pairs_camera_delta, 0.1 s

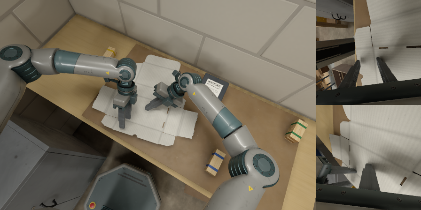R -47 12 780, -65 38 66, 75 43 49, 0. L -150 73 745, -14 77 62, 26 -58 77, 54. Base. Camera 764, -1 -36 -93

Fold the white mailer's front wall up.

R: position x=-1 y=+4 z=+9 rotation rx=-0.6 ry=+0.5 rz=-0.4 | L: position x=-1 y=+6 z=+11 rotation rx=+2.3 ry=+0.7 rz=-0.5 grip=+4 | base forward=+0 left=+0 turn_left=+0.0
